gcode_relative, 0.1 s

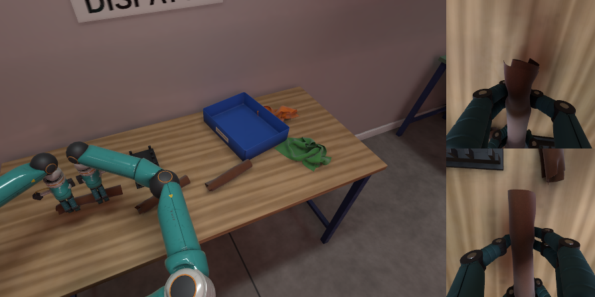R 591 -36 95, 0 -1 -100, -99 -11 0, 25, tips 0 -20 145, 12 23 147, -12 22 147. L 580 65 94, -1 0 -100, 99 12 -1, 0, tips 0 9 141, 12 -4 143, -12 -10 145. Base. Camera -136 -221 977, 63 -28 -72, -39 -92 1

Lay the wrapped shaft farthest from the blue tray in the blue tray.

T1 G91 G1 X-3.3 Y-3.2 Z5.1 A0.1 B0.0 C-1.0 S10.2
T2 G91 G1 X-1.4 Y-1.9 Z5.3 A0.2 B0.0 C-1.2 S0.0
